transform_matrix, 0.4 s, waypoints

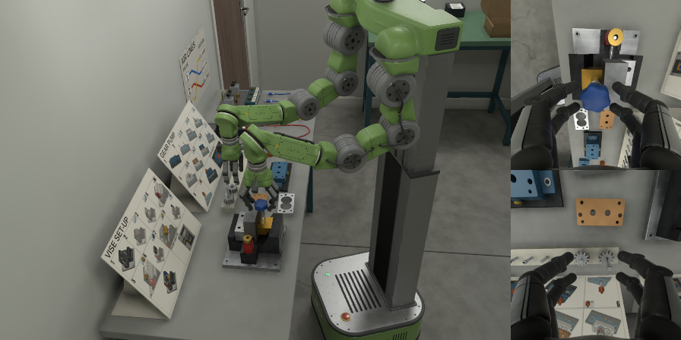R 542 -75 136, 0 0 -100, 35 94 0, 64, tips 19 -40 147, 18 40 147, -18 40 147, -18 -40 147. L 490 178 188, 0 0 -100, 94 -35 0, 47, tips 19 31 146, 18 -32 146, -18 -33 146, -18 30 147. Base. Camera 667 1355 1196, -11 -80 -59, -98 19 -7
right matrix: -0.938 0.346 0.005 0.542 0.346 0.938 0.002 -0.075 -0.004 0.004 -1.000 0.136; gripper: 0.064; thumb: 0.019 -0.040 0.147; index: 0.018 0.040 0.147; middle: -0.018 0.040 0.147; ring: -0.018 -0.040 0.147
left matrix: 0.348 0.937 -0.001 0.490 0.937 -0.348 0.001 0.178 0.001 -0.001 -1.000 0.188; gripper: 0.047; thumb: 0.019 0.031 0.146; index: 0.018 -0.032 0.146; middle: -0.018 -0.033 0.146; ring: -0.018 0.030 0.147
base: 0.000 0.000 0.000

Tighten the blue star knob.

right matrix: -0.938 0.348 0.003 0.542 0.348 0.938 0.001 -0.075 -0.003 0.002 -1.000 0.136; middle: -0.018 0.041 0.147
left matrix: 0.344 0.939 -0.001 0.484 0.939 -0.344 0.002 0.200 0.002 -0.001 -1.000 0.228; thumb: 0.019 0.032 0.147; middle: -0.018 -0.032 0.147; ring: -0.018 0.031 0.147
